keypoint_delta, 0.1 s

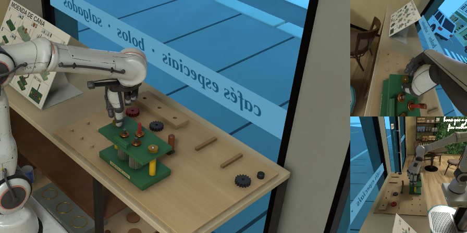R -139 1012 1450, 1 100 0, -27 0 96, 37, tips 21 37 177, 34 95 178, 9 95 178, -14 57 94, -30 55 85. Base. Camera 1176, 3 57 82, 100 -5 0

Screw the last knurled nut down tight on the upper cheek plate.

R503503501519499505474499492t500500500i500501500r500500500l500500500 B500500500
